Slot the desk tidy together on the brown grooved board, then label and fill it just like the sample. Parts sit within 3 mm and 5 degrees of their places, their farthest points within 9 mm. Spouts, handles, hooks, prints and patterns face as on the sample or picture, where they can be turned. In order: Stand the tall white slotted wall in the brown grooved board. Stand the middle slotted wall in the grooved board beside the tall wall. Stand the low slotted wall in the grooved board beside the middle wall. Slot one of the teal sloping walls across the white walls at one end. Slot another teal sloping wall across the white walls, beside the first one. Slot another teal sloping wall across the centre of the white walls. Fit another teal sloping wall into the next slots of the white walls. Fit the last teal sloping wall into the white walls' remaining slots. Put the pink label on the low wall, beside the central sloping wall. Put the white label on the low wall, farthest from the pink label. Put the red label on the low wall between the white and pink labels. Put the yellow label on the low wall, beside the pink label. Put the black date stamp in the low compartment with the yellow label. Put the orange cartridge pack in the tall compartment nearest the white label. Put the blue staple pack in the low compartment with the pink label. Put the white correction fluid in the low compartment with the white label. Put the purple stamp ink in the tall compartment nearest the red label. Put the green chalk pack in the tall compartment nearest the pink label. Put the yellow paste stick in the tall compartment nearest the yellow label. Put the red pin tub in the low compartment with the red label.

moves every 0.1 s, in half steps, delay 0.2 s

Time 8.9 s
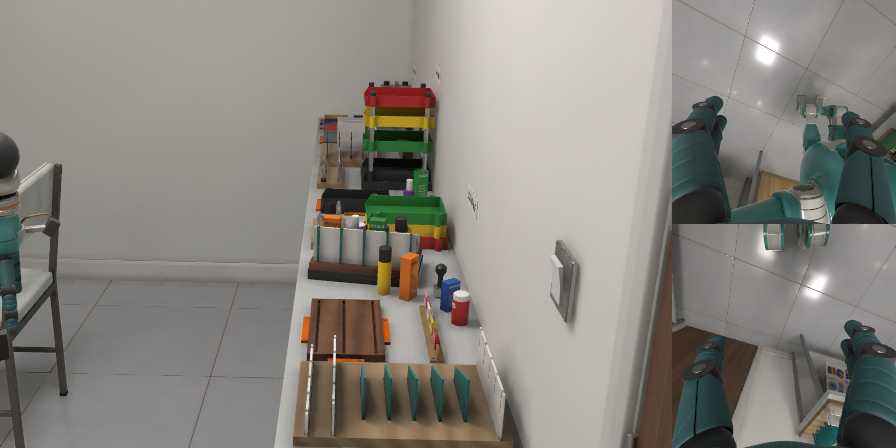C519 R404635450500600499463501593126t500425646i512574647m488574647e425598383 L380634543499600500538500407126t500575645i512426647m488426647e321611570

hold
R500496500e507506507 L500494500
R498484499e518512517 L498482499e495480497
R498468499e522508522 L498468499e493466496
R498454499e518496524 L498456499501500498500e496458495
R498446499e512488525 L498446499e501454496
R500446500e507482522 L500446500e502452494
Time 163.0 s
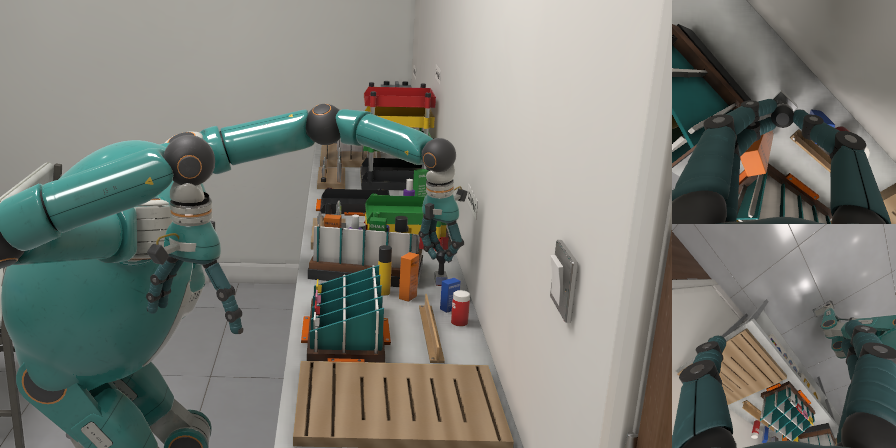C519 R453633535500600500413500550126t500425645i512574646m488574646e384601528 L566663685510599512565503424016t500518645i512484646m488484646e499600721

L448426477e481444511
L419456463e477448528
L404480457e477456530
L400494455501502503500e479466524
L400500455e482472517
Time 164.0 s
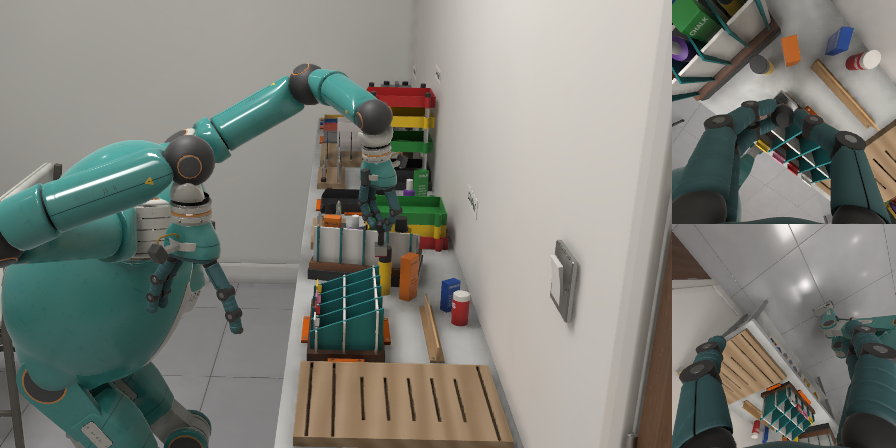C519 R453633535500600500413500550126t500425645i512574646m488574646e384601528 L525641666510599512564503423016t500518645i512484646m488484646e488577727

L424518466
L449536475499502502500
L476540489
L493532496
L500518500
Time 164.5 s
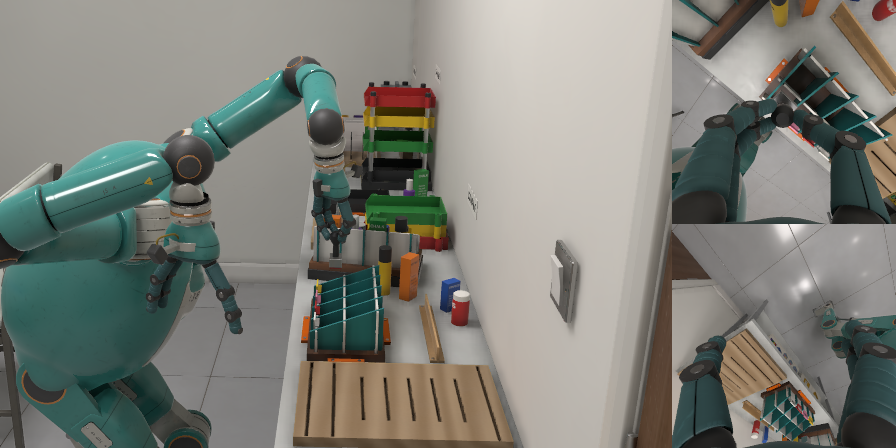C519 R453633535500600500413500550126t500425645i512574646m488574646e384601528 L505647657510599512563503423016t500518645i512484646m488484646e488575722

hold
hold
hold
L503510499500498500500
L503522499502496501500
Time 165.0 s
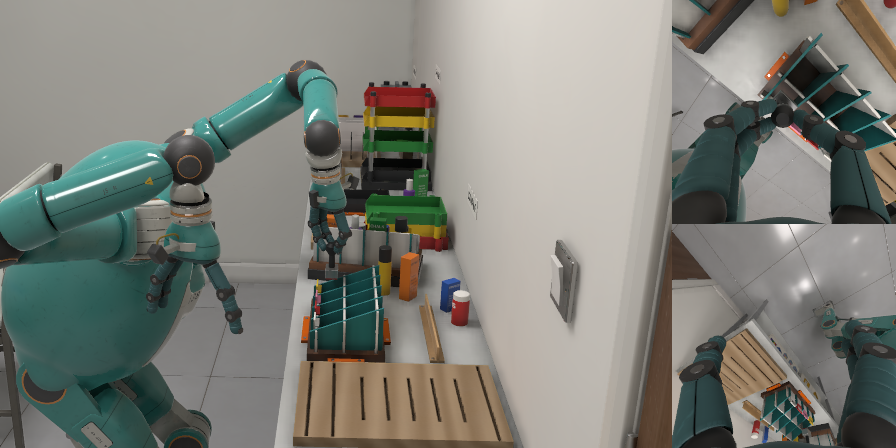C519 R453633535500600500413500550126t500425645i512574646m488574646e384601528 L505650657510599512563503423016t500518645i512484646m488484646e489577722

L500534500e507508490
L500544500
L500550500
L501552498
L501544498
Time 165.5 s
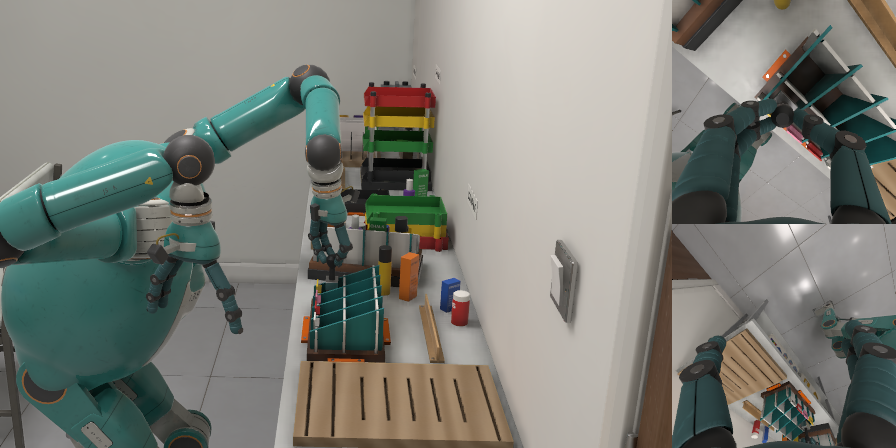C519 R453633534500600500413500550126t500425645i512574646m488574646e384601528 L505659657509599513565504424016t500518645i512484646m488484646e490579721

L500534500
L500522500
L500514500
hold
hold
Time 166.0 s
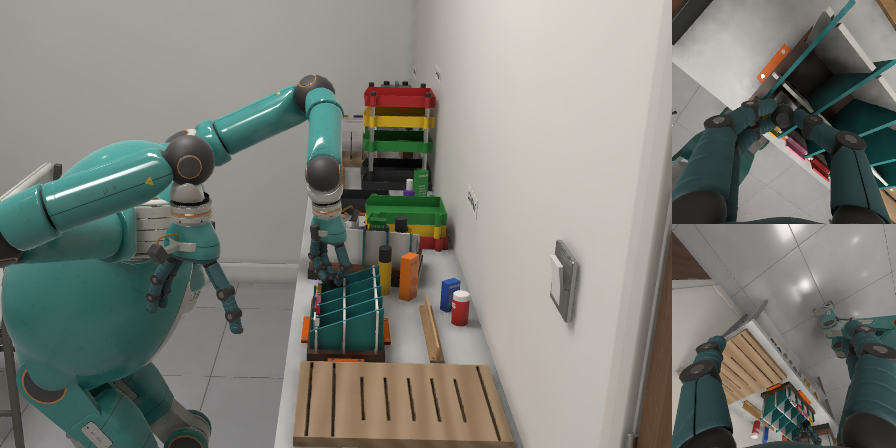C519 R453633535500600500413500550126t500425645i512574646m488574646e384601528 L505668657509599513565504424016t500518645i512484646m488484646e493584719

Lt500489496i500509497m500509497
Lt500491497i500507498m500507498
Lt500493498i500506498m500506498
Lt500495499i500504499m500504499
Lt500498499i500502499m500502499
Lt500501500i500499500m500499500
Lt500502500i500498500m500498500
Lt500502500i500498500m500498500
hold
L500498500
L500488500
L500474500i500499500m500499500
